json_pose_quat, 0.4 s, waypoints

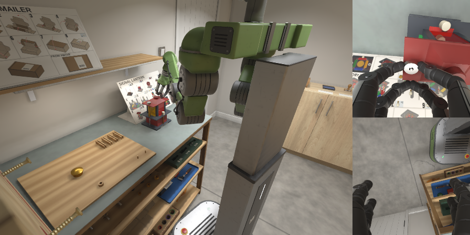R 164 -464 89, 0 0 -100, 0 100 0, 126, tips 18 -74 147, 18 74 147, -18 74 147, -18 -74 147. L 605 -29 185, 27 10 -96, -33 94 0, 18, tips 20 16 145, 18 -18 146, -18 -6 145, -18 3 145. Base. Camera -325 650 635, 66 -58 -48, -65 -76 3
{"right": {"position": [0.164, -0.464, 0.089], "rotation": [0.001, 0.001, -1.000, 0.000], "gripper": 0.126, "thumb": [0.018, -0.074, 0.147], "index": [0.018, 0.074, 0.147], "middle": [-0.018, 0.074, 0.147], "ring": [-0.018, -0.074, 0.147]}, "left": {"position": [0.605, -0.029, 0.185], "rotation": [0.141, -0.165, 0.976, 0.026], "gripper": 0.018, "thumb": [0.020, 0.016, 0.145], "index": [0.018, -0.018, 0.146], "middle": [-0.018, -0.006, 0.145], "ring": [-0.018, 0.003, 0.145]}, "base": [0.000, 0.000, 0.000]}

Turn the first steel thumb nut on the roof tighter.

{"right": {"rotation": [0.002, 0.001, -1.000, 0.001]}, "left": {"position": [0.607, -0.031, 0.185], "rotation": [0.145, -0.113, 0.983, 0.019], "gripper": 0.002, "thumb": [0.019, -0.006, 0.135], "index": [0.021, 0.016, 0.127], "middle": [-0.018, 0.025, 0.124], "ring": [-0.018, -0.028, 0.124]}}
